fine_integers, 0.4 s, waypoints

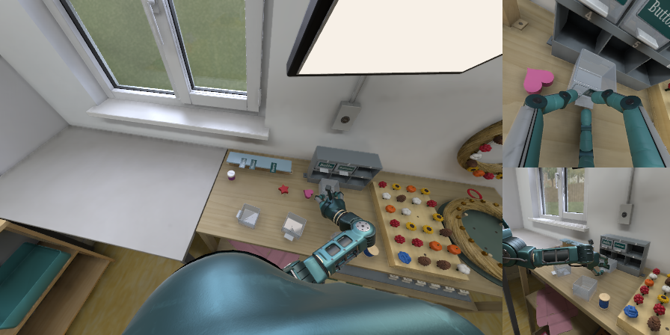R 342 -478 36, 62 -50 -60, -64 -77 -1, 27, tips 0 -24 152, 16 9 150, -21 12 152. Base. Camera 99 -24 732, 59 -21 -78, -33 -94 0
34173,-47791,3555,24195,-8757,12170,2733,0,-2422,15164,1553,897,14986,-2057,1187,15230,0,0,0

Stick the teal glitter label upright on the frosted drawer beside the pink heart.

34487,-47913,3434,24476,-9342,12558,5200,0,-3016,15228,3413,1975,15389,-2224,1284,15189,-14,1,4
